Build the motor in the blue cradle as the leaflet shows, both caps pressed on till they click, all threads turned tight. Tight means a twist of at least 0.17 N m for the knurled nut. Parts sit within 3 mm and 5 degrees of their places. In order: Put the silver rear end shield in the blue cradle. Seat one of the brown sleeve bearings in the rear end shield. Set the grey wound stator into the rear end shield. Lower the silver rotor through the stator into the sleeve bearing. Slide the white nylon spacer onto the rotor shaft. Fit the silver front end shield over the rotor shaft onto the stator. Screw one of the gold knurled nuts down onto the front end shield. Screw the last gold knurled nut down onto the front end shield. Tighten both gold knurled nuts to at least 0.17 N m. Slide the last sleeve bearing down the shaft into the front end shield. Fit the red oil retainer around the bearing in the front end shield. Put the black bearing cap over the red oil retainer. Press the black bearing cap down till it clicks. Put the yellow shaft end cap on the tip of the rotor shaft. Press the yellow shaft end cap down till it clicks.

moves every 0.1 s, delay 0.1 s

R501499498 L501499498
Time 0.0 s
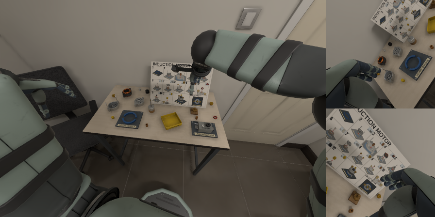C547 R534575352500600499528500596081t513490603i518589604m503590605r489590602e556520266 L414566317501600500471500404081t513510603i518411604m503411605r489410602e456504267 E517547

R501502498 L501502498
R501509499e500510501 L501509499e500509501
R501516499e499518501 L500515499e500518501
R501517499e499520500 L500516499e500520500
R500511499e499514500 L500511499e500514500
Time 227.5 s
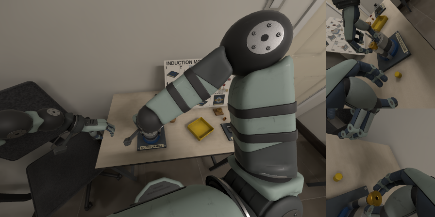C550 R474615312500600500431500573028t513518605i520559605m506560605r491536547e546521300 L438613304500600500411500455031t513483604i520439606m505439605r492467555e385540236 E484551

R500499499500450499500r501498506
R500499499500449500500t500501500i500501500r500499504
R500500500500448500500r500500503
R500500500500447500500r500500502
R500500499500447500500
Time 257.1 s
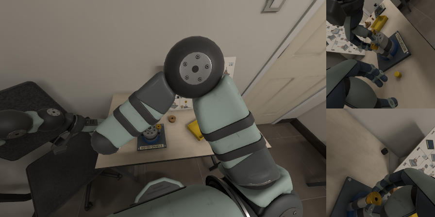C550 R474615312500600501529499596021t512521604i521554606m505555606r492536547e513524288 L438613304500600500411500455031t513483604i520439606m505439605r492467555e385539236 E484551

R501500499t500499500i500501500m500501500
hold
Rt501499500i500501500m500501500
Rt501499500i500501500m500501500
Rt500496500i500504500m500504500
Rt500496500i499507499m500507499r500499503
Rt500498500i499505500m500505499r500498505
Rm500502500r500498506
Rt500501500r500499505
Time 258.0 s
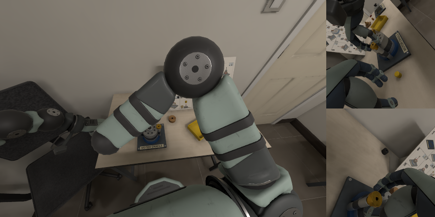C550 R474615312500600501529499596031t513517604i520560605m506561605r492534551e513524288 L438613304500600500411500455031t513483604i520439606m505439605r492467555e385539236 E484551

hold
Rr500500502
hold
hold
R501489500e503491491
R502479500e509483484
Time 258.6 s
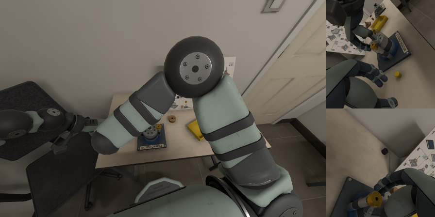C550 R474615312500600500529499596031t513518604i520561606m506561606r492534555e513523287 L438613304500600500411500455031t513483604i520439606m505439605r492467555e385539236 E484551

R508470502500497500500e519479487
R516469506500493500500
R526475513500489500500
R533485517500485500500
R536490519499483500500
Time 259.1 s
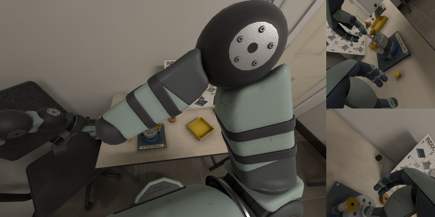C550 R482601316500600501518499598031t513518604i520560606m506561606r492534555e531513286 L438613304500600500411500455031t513483604i520439606m505439605r492467555e385539236 E484551

R536492519500483500500
R536493519500483500500e559505518
R537494518500483500500e562511517
R537494518500483500500e563515511
R537494519500483499500e564518505
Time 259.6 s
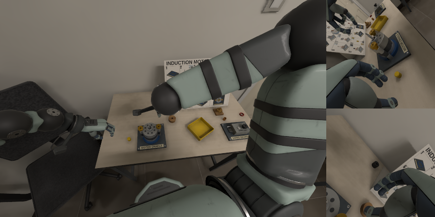C550 R500598326500600500487500599031t513518604i520560606m506561606r492534555e562516292 L438613304500600500411500455031t513483604i520439606m505439605r492467555e385540236 E484551

R537493518500482499500
R537493518500482500500
R537493518501483500500
R536494518500483500500
R534494518500483499500
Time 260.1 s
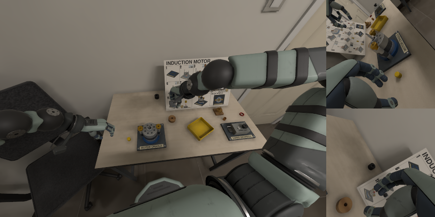C550 R518594336500600500457500590031t513518604i520560606m506561606r492534555e593530290 L438612304500600500411500455031t513483604i520439606m505439605r492467555e384539236 E484551

R530494516500485499500
R519496509501491500500
R507498502501496500500
hold
hold
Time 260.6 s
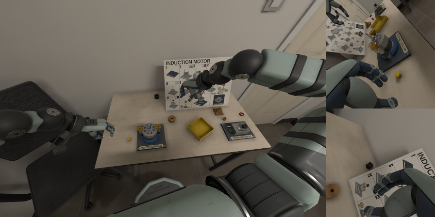C550 R528592342500600501441499581031t513518604i520560606m506561606r492534555e601537287 L437612304500600500411500455031t513483604i520439606m505439605r492467555e384539236 E484551

hold
hold
hold
R499499499
hold
hold
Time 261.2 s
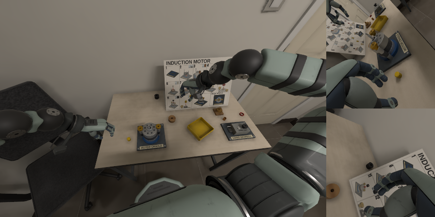C550 R528592342500600501441499581031t513518604i520560606m506561606r492534555e601537287 L438612304500600500411500455031t513483604i520439606m505439605r492467555e384539236 E484551

hold
hold
R500495498e499497503 L500495499e500496502
R500487498e499489503 L500487499e500488502
R501480499e499480502 L500479499e500480502
R501474499e498475500 L500474499e501476501
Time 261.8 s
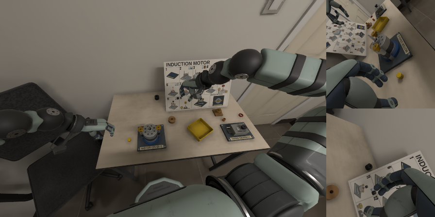C550 R528592342500600501441499581031t513518604i520560606m506561606r492534555e601537287 L438612304500600500411500455031t513483604i520439606m505439605r492467555e384540236 E484551

R500471499e498475500 L501472499e501476500
R500474499e498477501 L501475499e501477501
R500477499e498477501 L500477499e501478501
R500478499e498478501 L500478499e500478501
R500480499e499479502 L500480499e500479502
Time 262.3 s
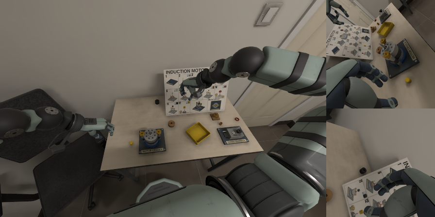C550 R528591342500600501441499581031t513518604i520560606m506561606r492534555e601536287 L438611304500600500411500455031t513483604i520439606m505439605r492467555e384539235 E484551

R501487499e500482503 L500486498e499482504
Re499491502 Le500491503
R500499499
hold
hold
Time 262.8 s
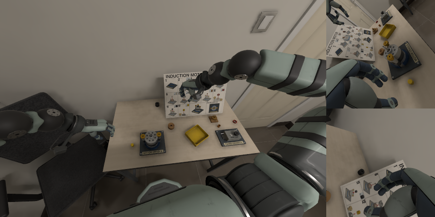C550 R528593342500600501441499581031t513518604i520560606m506561606r492534555e601537287 L438613303500600500411500455031t513483604i520439606m505439605r492467555e384540236 E484551

hold
R501499498i500501500
Rt500496501i500506501m499495497
Rt500486501i498516501m499482485
Rt500478500i495523499m499478472
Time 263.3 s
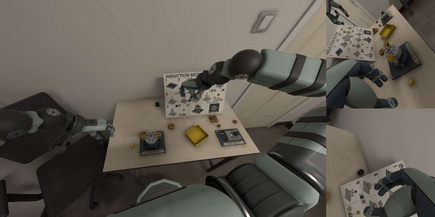C550 R528592342500600501441499581035t513513605i519568607m505553601r492534555e601537287 L438612304500600500411500455031t513483604i520439606m505439605r492467555e384540236 E484551

Rt500477498i495521497m500483466
Rt500484498i495513497m501492475
hold
Rm500499495
Rm500501496
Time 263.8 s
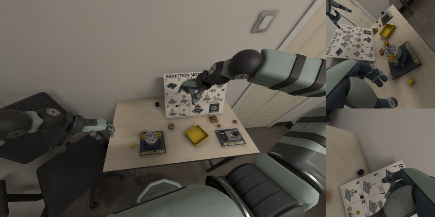C550 R528592342500600501441499581060t512490603i513589604m505536565r492534555e601537287 L438612304500600500411500455031t513483604i520439606m505439605r492467555e384540236 E484551

Rm500501497
Lt500504501i499494501m499505497
Lt500513501i497485501m499515487
Lt500522500i496477499m499523470
Lt500523498i495479497m500517468
